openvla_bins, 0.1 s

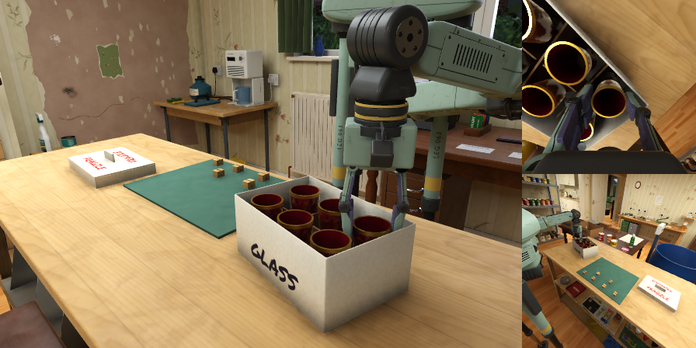R 154 72 520, 3 94 34, 97 5 -24, 50. Base. Camera 1208, -3 -94 -34

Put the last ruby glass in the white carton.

128 124 126 128 128 128 138 128 128 128
